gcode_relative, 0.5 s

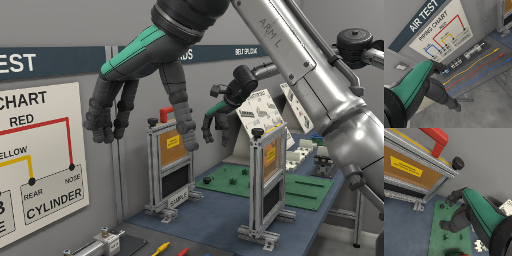R 620 -172 182, 0 -1 -100, 95 -31 0, 48, tips 15 15 125, 24 78 126, 6 78 126, -10 40 66, -21 39 59. L 380 460 360, 0 0 -100, -100 0 0, 96, tips 15 12 123, 21 -106 124, 4 -106 125, -13 -107 122, -28 -104 102. Base. Camera 105 806 465, 51 -83 -21, -85 -52 -2

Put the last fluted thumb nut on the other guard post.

T1 G91 G1 X54.4 Y-51.6 Z-39.2 A0.1 B0.5 C20.9 S48.6
